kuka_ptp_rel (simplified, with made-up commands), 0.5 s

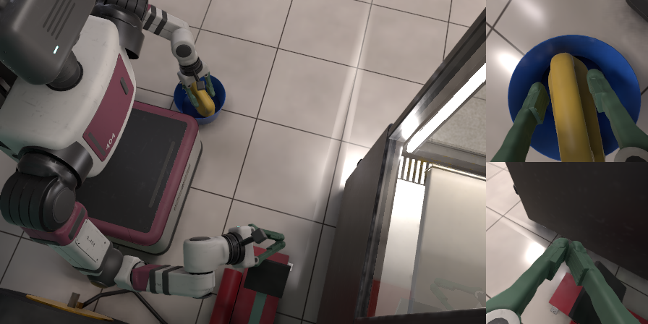R joints 9 13 109 -144 64 -9, 499 -112 344, 72 43 -54, 38 -90 -21, 0. L joints -38 34 92 -119 43 -63, 165 322 104, 29 -21 -93, -59 -81 0, 48. Torso joints 189. Camera 451 -321 1379, -7 34 -94, 96 27 2

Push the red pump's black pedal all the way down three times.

R: PTP_REL {A1 -1.80, A2 1.80, A3 1.98, A4 -7.71, A5 -0.86, A6 0.28}
R: GRIP(0.3)
L: PTP_REL {A1 -4.71, A2 7.87, A3 10.39, A4 1.31, A5 0.21, A6 9.03}
